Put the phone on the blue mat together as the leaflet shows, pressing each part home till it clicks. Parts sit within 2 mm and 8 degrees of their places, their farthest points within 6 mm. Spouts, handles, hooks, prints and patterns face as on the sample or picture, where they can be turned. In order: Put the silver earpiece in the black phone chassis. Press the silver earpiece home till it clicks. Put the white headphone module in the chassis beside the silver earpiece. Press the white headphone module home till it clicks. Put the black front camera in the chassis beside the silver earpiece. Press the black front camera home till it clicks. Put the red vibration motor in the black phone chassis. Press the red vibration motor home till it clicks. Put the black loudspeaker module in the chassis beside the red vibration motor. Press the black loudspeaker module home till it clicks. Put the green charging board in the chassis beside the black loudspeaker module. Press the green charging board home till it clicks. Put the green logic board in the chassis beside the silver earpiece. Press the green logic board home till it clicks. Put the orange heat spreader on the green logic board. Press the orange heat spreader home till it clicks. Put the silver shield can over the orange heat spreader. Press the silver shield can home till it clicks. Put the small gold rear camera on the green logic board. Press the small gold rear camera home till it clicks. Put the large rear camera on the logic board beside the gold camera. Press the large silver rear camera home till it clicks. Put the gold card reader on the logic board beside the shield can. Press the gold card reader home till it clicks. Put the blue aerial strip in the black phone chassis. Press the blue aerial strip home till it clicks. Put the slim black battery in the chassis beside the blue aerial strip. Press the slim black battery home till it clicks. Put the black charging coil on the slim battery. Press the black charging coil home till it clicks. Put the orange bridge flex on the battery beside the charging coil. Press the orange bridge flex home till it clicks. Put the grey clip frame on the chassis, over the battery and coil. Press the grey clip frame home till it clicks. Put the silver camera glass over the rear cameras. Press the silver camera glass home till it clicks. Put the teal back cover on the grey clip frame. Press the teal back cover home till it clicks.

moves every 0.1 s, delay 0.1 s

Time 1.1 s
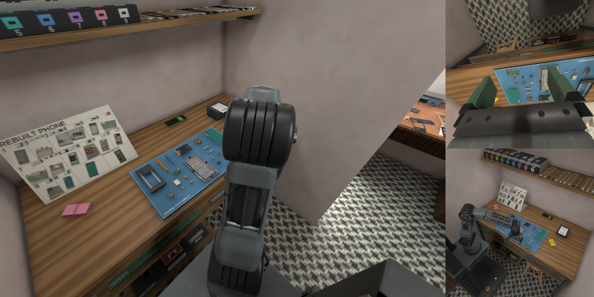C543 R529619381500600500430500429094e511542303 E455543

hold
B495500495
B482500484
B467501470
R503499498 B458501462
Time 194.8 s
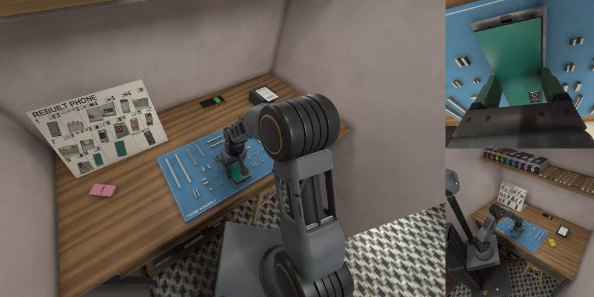C552 R509666354500600500415500448074e528553301 E510553

hold
hold
hold
R500499500
R500497500
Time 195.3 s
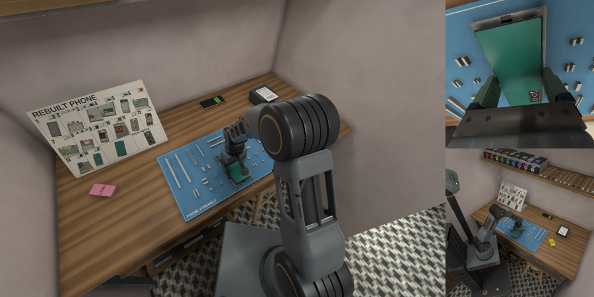C552 R509666354500600500415500448079e528552301 E510553

R500496500
hold
hold
hold
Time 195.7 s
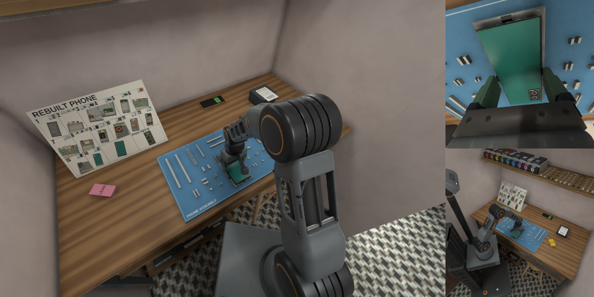C552 R509665354500600501415500448079e528552300 E510553

R500500500500500500473
hold
hold
hold
hold
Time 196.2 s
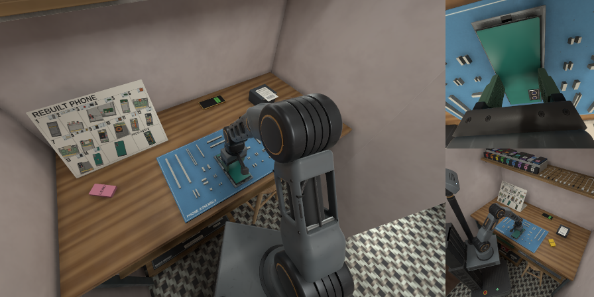C552 R508665354500600501415500448052e528552300 E510553

hold
R500501500
R500502500
R500503500
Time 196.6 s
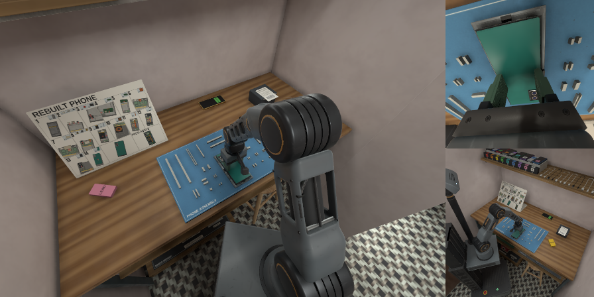C552 R508665354500600500415500448052e528552300 E510553

R500504500
R500505500
R500507500
R500509499
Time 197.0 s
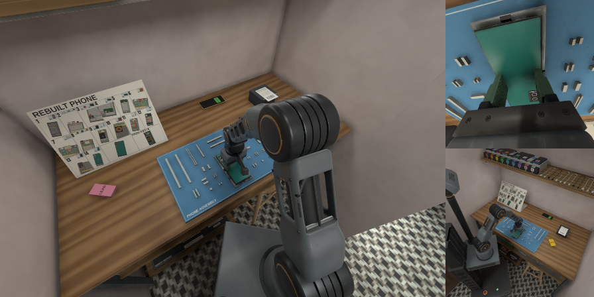C552 R508666354500600501415500448052e527553301 E510553

R501511499
R501513499
R501515499
R501516499
R501519499
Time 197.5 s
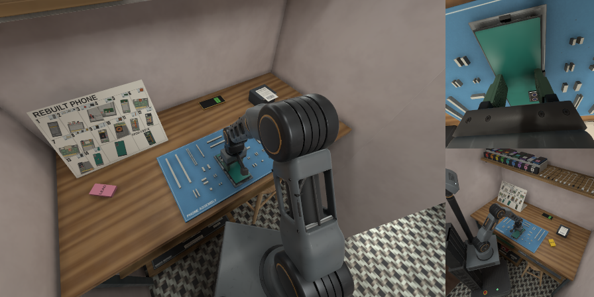C552 R508666354500600501414500448052e527553302 E510553

R501520499
hold
R501515499
R501505499500500499500
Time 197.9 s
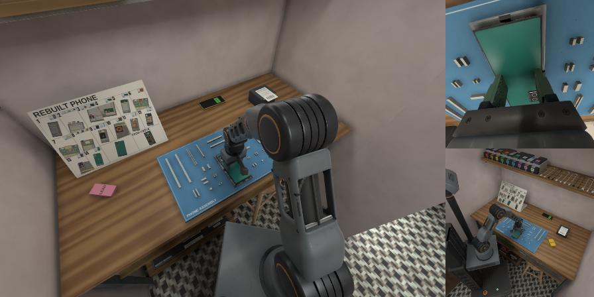C552 R508666355500600501414500448052e527553302 E510553

R501501500
R500500500
hold
hold
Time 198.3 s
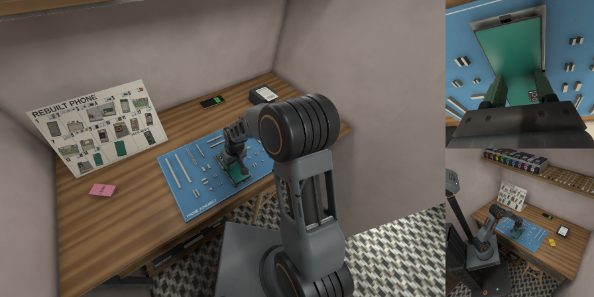C552 R508666354500600500414500448052e527552301 E510553

R500495500500500500538
R501486499
R503470496
R505458492
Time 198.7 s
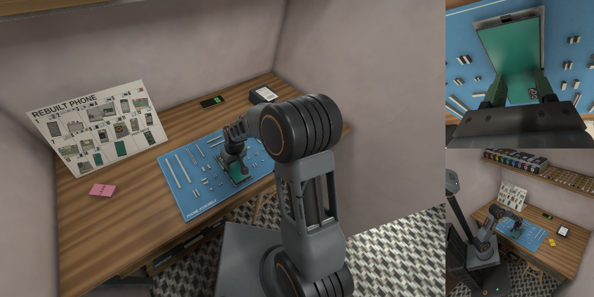C552 R509662353500600500414500448055e529549296 E510553

R509459485
R513467479
R514477477
R514484476
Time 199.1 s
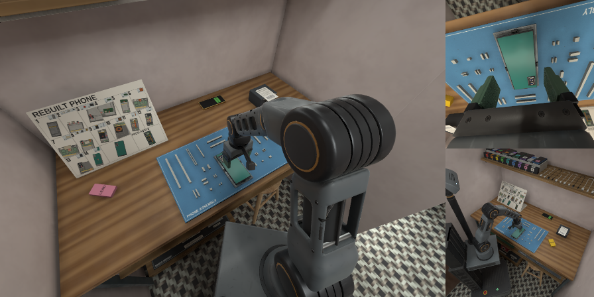C552 R513645346500600501414500448090e534541283 E510553

R514491476
R514497477
R511503483
R506505490
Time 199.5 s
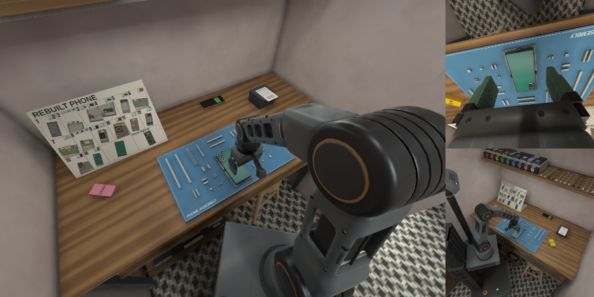C552 R519642336500600501414500448090e538538274 E510553

R503504496
hold
R500500500
hold
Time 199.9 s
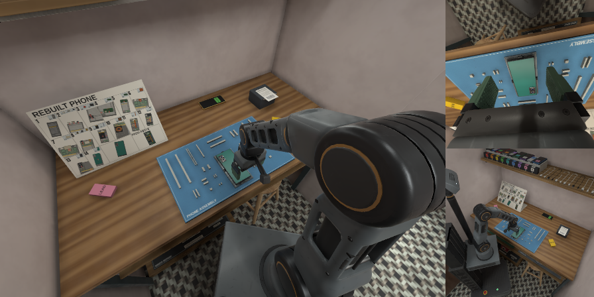C552 R520643334500600500414500448090e538538274 E510553

hold
hold
hold
hold
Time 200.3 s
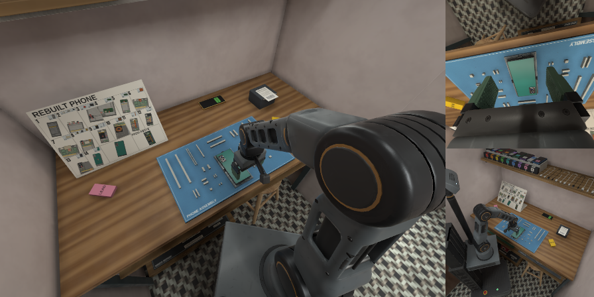C552 R520643334500600500414500448090e538538274 E510553

hold
hold
hold
hold
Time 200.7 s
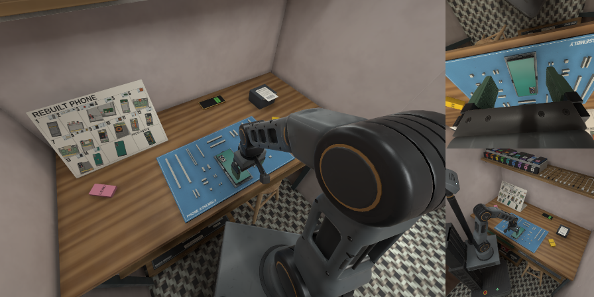C552 R520643334500600500414500448090e538538274 E510553

done
